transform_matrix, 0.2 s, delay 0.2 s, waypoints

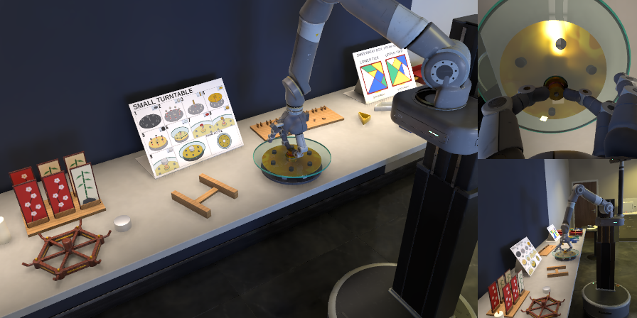R 281 -431 78, 1 -6 -100, 2 -100 6, 22, tips 0 -26 158, 30 108 169, 0 20 159, -30 109 169. Base. Camera 1101 822 972, -36 -77 -53, -89 45 -4
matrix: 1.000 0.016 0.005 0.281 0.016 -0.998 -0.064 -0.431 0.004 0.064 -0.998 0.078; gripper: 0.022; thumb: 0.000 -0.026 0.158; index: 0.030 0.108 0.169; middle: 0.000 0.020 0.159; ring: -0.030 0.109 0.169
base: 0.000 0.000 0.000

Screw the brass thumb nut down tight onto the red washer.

matrix: 0.700 -0.713 -0.040 0.280 -0.714 -0.698 -0.048 -0.430 0.006 0.062 -0.998 0.078; gripper: 0.008; thumb: 0.000 -0.007 0.148; index: 0.030 0.095 0.176; middle: 0.000 -0.008 0.143; ring: -0.030 0.101 0.174
